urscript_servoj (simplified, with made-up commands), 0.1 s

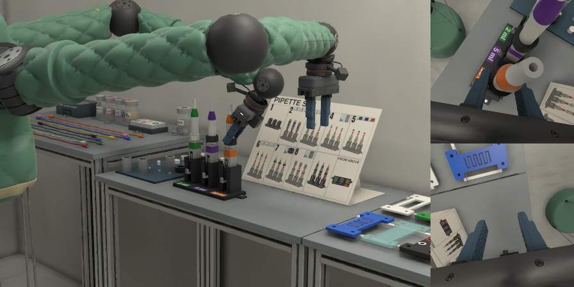R joints 123 70 -122 101 -80 87 -66, 731 -547 274, 0 0 -100, -100 -7 0, 46. L joints 105 -8 -119 69 116 -103 0, 761 -183 174, -22 53 -82, 93 38 0, 37. Torso joints 708. Camera -619 -1731 591, 64 74 -20, 76 -65 0
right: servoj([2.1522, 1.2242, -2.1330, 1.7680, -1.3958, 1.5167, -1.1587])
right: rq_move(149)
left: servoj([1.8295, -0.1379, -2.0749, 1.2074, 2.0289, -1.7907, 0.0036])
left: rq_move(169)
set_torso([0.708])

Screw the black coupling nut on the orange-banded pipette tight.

right: servoj([2.1531, 1.2233, -2.1325, 1.7671, -1.3949, 1.5182, -1.1590])
left: servoj([1.8432, -0.1455, -2.0914, 1.2148, 2.0249, -1.7780, -0.0362])
left: rq_move(183)
set_torso([0.706])
